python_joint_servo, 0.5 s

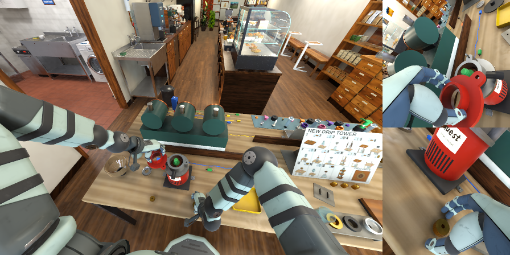R joints 88 -10 34 114 29 60 9, 325 32 814, -5 21 -98, 97 25 0, 49, tips 13 8 104, 20 70 105, 5 69 105, -9 33 55. L joints 156 24 -12 133 -16 2 -60, 418 225 1060, 0 0 -100, -79 61 0, 44, tips 13 -11 105, 20 -68 105, 5 -68 105, -8 -36 47. Torso joints 828. Base. Head 10 45. Camera 134 16 1563, 70 12 -71, 17 -98 0
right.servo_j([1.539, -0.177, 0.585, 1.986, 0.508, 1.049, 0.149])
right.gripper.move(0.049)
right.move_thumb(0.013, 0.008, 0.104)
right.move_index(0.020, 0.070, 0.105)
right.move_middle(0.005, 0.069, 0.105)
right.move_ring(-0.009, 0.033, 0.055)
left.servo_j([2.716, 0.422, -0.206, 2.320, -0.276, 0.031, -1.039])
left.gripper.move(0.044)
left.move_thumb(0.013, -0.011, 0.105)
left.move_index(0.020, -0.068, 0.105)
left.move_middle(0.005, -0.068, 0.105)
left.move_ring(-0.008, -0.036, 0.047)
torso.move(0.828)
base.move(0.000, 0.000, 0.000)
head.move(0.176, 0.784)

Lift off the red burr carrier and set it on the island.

right.servo_j([1.587, -0.139, 0.668, 2.056, 0.624, 1.035, 0.206])
right.gripper.move(0.050)
right.move_index(0.020, 0.071, 0.105)
right.move_middle(0.005, 0.071, 0.105)
right.move_ring(-0.009, 0.034, 0.055)
left.servo_j([2.731, 0.626, -0.501, 2.278, -0.359, -0.122, -1.455])
left.gripper.move(0.030)
left.move_thumb(0.014, -0.039, 0.097)
left.move_index(0.019, -0.053, 0.102)
left.move_middle(0.005, -0.052, 0.101)
